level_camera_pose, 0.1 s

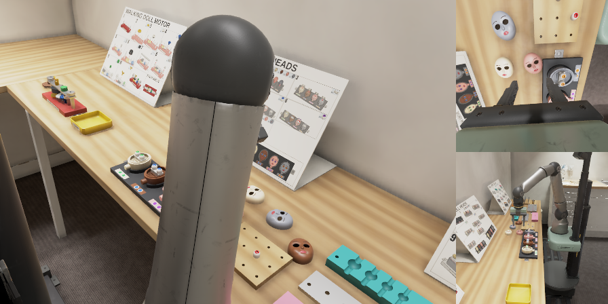R 20 472 678, 0 100 0, -71 0 -70, 60. Base. Camera 558, 3 52 86, 100 -5 0
R505618420500600500429500430060 B500500500

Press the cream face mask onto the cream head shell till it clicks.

R516619426500600500430500428060
